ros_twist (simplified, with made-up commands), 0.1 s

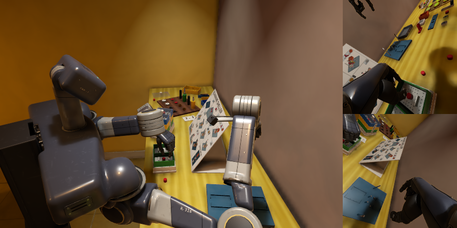R 533 -244 322, 16 -18 -97, 72 69 -1, 39, tips 15 9 124, 15 84 125, 6 43 74, -10 40 66, -22 39 60. L 429 136 99, 3 -8 -100, -35 93 -8, 12, tips 15 -28 124, 15 -66 126, 6 -43 74, -10 -40 66, -22 -40 59. Base. Camera -37 -644 795, 48 75 -46, 84 -55 -2

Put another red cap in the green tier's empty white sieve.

right_twist: {linear: {x: 0.000, y: 0.000, z: 0.000}, angular: {x: 0.00, y: 0.00, z: 0.00}}
right_gripper: {position: 0.039}
right_thumb: {thumb_x: 0.000, thumb_y: 0.000, thumb_z: 0.000}
right_index: {index_x: 0.000, index_y: 0.000, index_z: 0.000}
right_middle: {middle_x: 0.000, middle_y: 0.000, middle_z: 0.000}
right_ring: {ring_x: 0.000, ring_y: 0.000, ring_z: 0.000}
right_little: {little_x: 0.000, little_y: 0.000, little_z: 0.000}
left_twist: {linear: {x: -0.080, y: -0.095, z: 0.008}, angular: {x: -0.12, y: -0.05, z: -0.33}}
left_gripper: {position: 0.015}
left_thumb: {thumb_x: 0.000, thumb_y: 0.000, thumb_z: 0.000}
left_index: {index_x: 0.000, index_y: 0.000, index_z: 0.000}
left_middle: {middle_x: 0.000, middle_y: 0.000, middle_z: 0.000}
left_ring: {ring_x: 0.000, ring_y: 0.000, ring_z: 0.000}
left_little: {little_x: 0.000, little_y: 0.000, little_z: 0.000}
cmd_vel: {linear: {x: 0.000, y: 0.000}, angular: {z: 0.00}}
